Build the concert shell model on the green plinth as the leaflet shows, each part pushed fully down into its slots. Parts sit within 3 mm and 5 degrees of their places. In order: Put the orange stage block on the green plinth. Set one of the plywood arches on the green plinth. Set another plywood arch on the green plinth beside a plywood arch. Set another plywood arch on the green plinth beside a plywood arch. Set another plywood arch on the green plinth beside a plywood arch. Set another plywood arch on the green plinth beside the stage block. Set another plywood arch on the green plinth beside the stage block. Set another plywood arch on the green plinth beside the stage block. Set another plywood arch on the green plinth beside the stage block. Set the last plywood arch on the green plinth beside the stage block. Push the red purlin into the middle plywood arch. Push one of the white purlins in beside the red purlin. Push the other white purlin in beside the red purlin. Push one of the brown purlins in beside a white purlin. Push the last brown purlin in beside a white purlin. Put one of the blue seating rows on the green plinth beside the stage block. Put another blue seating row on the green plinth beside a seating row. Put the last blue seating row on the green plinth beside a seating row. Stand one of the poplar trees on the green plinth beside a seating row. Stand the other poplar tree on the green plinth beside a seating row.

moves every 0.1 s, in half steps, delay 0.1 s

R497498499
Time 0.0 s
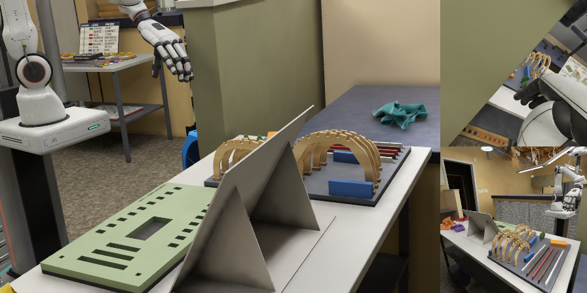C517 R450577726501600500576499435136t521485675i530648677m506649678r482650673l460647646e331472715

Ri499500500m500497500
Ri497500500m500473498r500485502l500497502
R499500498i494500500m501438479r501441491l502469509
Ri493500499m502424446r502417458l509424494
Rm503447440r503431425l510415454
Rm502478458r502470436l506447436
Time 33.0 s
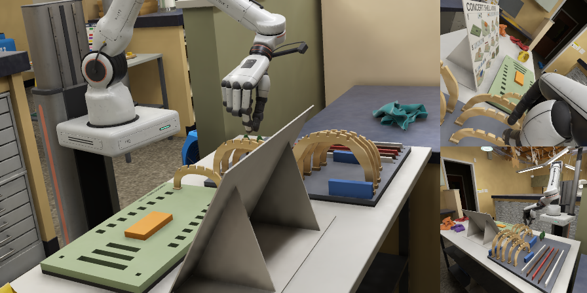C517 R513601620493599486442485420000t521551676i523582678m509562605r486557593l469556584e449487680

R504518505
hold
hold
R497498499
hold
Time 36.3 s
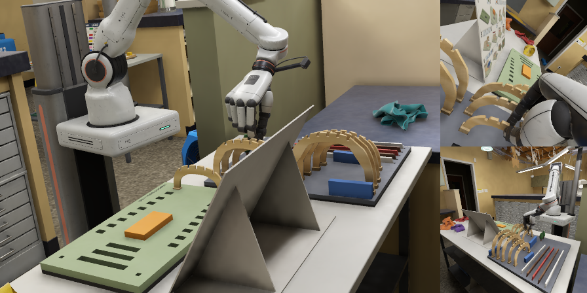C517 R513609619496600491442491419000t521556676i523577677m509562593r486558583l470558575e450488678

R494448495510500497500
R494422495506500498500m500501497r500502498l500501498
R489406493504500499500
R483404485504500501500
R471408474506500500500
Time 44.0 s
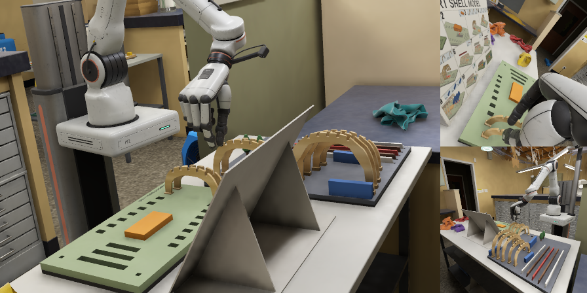C517 R492596589503599488441492419000t521551677i523582678m509560600r486557588l469556581e432480673

R596492533497500490500r500500503l500500503
R596496533497500490500m500501502r500500503
R596498531497498490500m500500501r500500503
R596498531497498490500r500500503l501499501
R596498533496500489500
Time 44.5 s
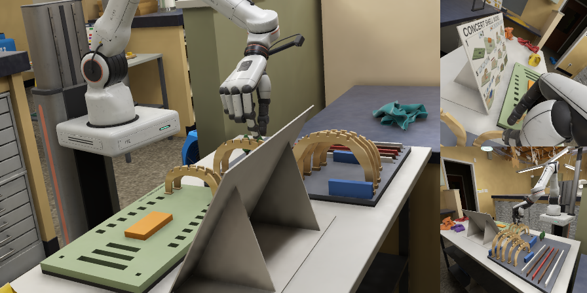C517 R520595597510598484441493420000t521551677i523582679m509562605r486557593l469556584e446486674

R596500533496500489500
R596500531498498488500
R598500530499498490500
R596502531497500490500
R596504533496500489500
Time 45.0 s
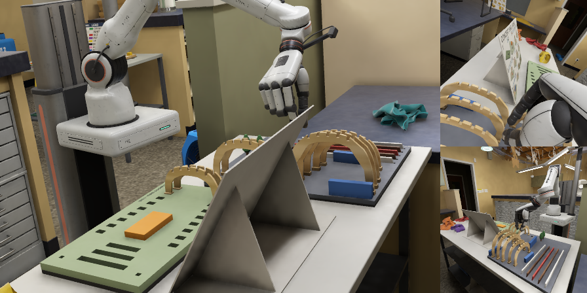C517 R548596606518597481440495420000t521551677i523582679m509562605r486557594l470555585e461497675

R594506531496498489500
R591508528496498489500
R588514527496498489500
R567518521497498490500
R542522512
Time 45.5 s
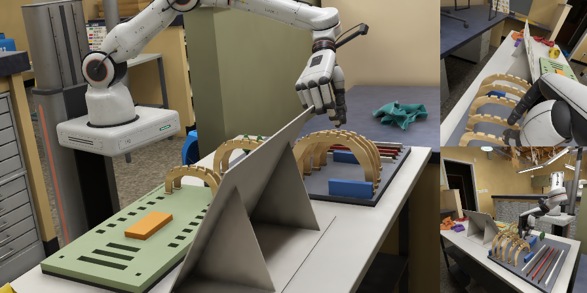C517 R573599614525594478440497420000t521551677i523582679m509562605r486557594l470555585e475514678

R518514505
R504504501499498496500
hold
hold
hold
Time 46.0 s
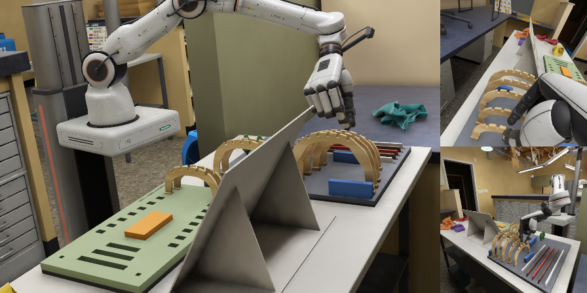C517 R576601614527594477440498420000t521551677i523582679m509562605r486557594l470555585e476516678

hold
hold
R495498497
hold
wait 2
R494506495
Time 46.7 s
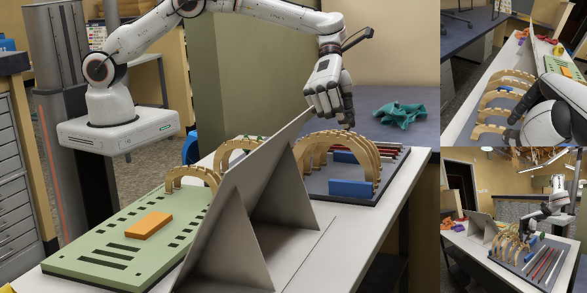C517 R575601614527594477440498420000t521551677i523582679m509562605r486557594l470555585e476516678

R493516492
R493524492502502499500
R494524495
R497520499500500500500
R498512501
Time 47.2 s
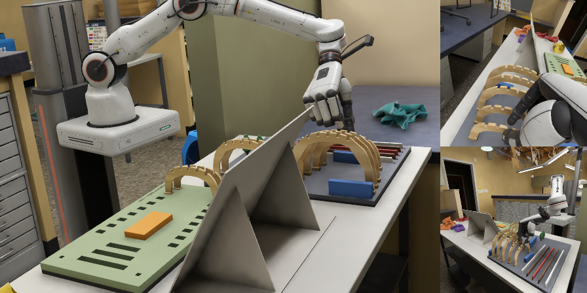C517 R574607613527594478440498420000t521551677i523582679m509562605r486557594l470555585e477518677

R498506501
hold
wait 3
Rt500503500i500496500
Rt500505500i500494500
Rt500505500i501494500
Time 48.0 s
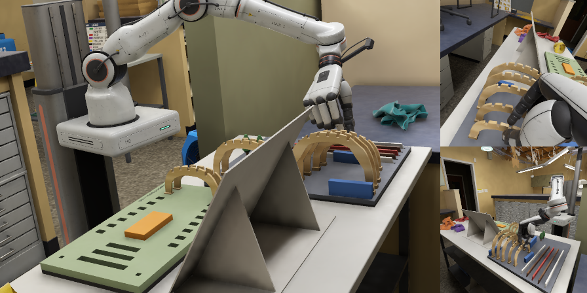C517 R575609613527594478440498420000t521552677i523580679m509562605r486557594l470555585e477518677

Rt500505500i501494500
Rt501506498i502492497m500500499r500500499l500500499
Rt501513495i502486494m500500496r500500496l501501496
Rt502519493i503481492m500500495
Rm500500495r500500496l501501496
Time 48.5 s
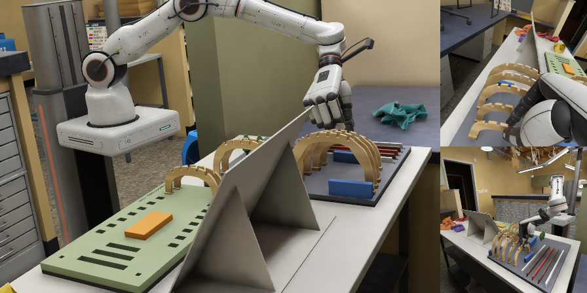C517 R575609613527594478440498420000t521555676i523576678m509562602r486557591l470556582e477518677

R496494501m500500496r500500496l501501496
R496484501m500500496r500500496
R497468499m500500496r500501496l500501497
R495444497502498499500m500500496r500501496l500501497
R491422497m500500496r500501496l500501497
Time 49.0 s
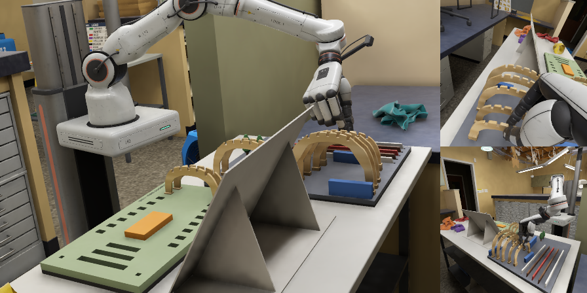C517 R574604613527594478440498420000t521556676i523576678m509562596r486557585l470557577e475515677

R481404493502500499500m501500496r499501496l500501497
R469400489504500501500m500501496l500501497
R452404480m500501497r499502498
R437412474504502501500
R423426470
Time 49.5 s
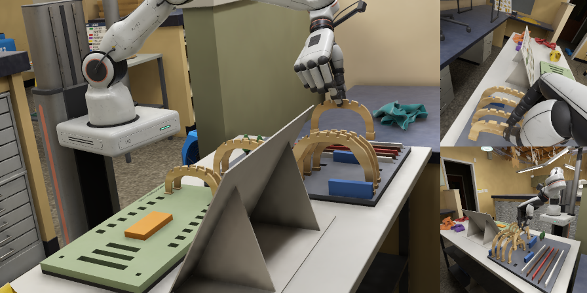C517 R566579609528594481441501419000t521556676i523576678m509563590r486559580l469559572e464500676

R414440466503500501500m500501499r500502499
R405454463504500501500
R399466460
R398476461503502501500
R398484461503502501500
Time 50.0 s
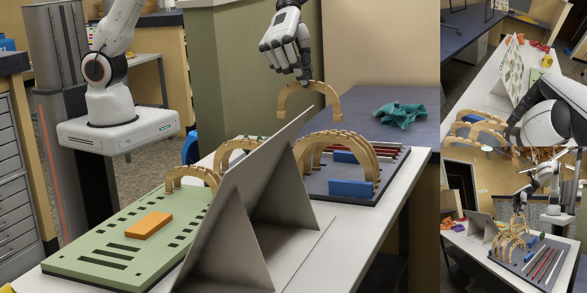C517 R541566600528595484441504419000t521556676i523576678m509564589r486561579l469559572e442484676

R395492460504502501500
R395498460
R395502460503502503500
R395506460503502503500
R398510461503502501500
